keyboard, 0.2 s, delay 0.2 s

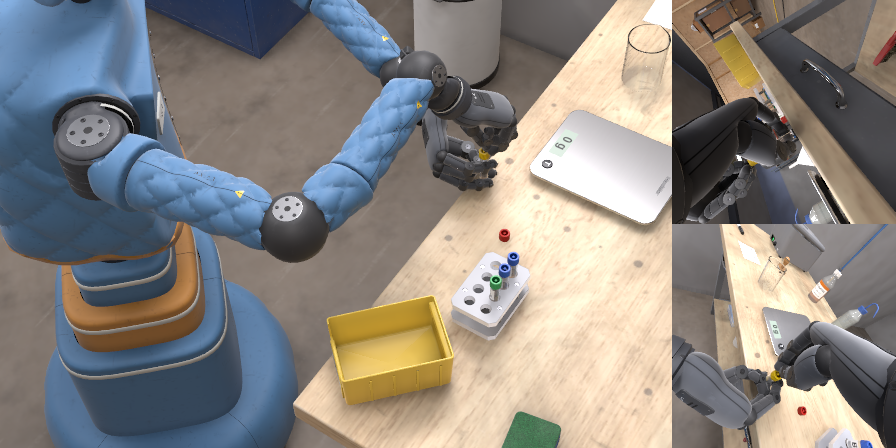R 140 1314 1189, 1 100 0, 98 -1 22, 0, tips 14 49 120, 24 53 124, 6 55 124, -14 43 56. L 148 1384 1191, 91 22 -35, 38 -8 92, 0, tips 24 -43 122, 25 -61 124, 6 -33 84, -13 -50 118. Camera 1409, -6 78 62, 100 7 0

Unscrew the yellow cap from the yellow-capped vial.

-
